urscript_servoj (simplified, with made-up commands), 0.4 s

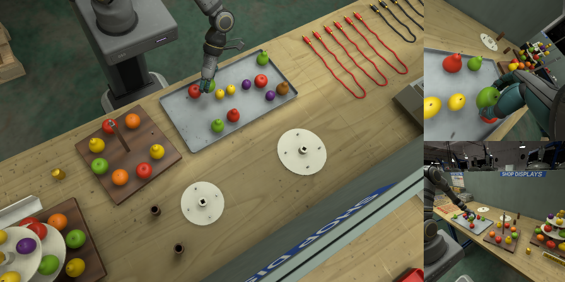R joints -36 29 3 110 -50 55 127, 436 165 94, 0 1 -100, 60 -80 0, 42, tips 13 10 105, 18 64 105, 4 65 106. Torso joints 580. Base. Camera 890 -145 909, -30 24 -92, 51 86 6
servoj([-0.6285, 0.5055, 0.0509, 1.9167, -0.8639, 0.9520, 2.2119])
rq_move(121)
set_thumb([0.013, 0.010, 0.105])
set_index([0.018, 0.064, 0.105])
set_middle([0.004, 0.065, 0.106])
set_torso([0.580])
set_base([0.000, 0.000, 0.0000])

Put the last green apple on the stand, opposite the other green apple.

servoj([-0.4239, 0.4062, -0.1042, 2.0770, -0.9614, 0.7427, 2.0884])
rq_move(166)
set_thumb([0.014, 0.023, 0.104])
set_index([0.017, 0.056, 0.104])
set_middle([0.004, 0.059, 0.105])
set_base([0.000, 0.000, 0.0002])
